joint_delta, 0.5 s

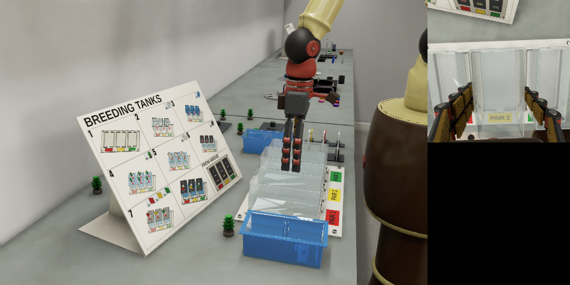R joints -41 9 36 104 -1 30 42, 393 314 95, 1 0 -100, 0 -100 0, 85. Torso joints 277. Base. Camera 299 1265 479, 29 -89 -34, -95 -31 -1

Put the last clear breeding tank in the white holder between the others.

R499503505500495489505492 B500500500
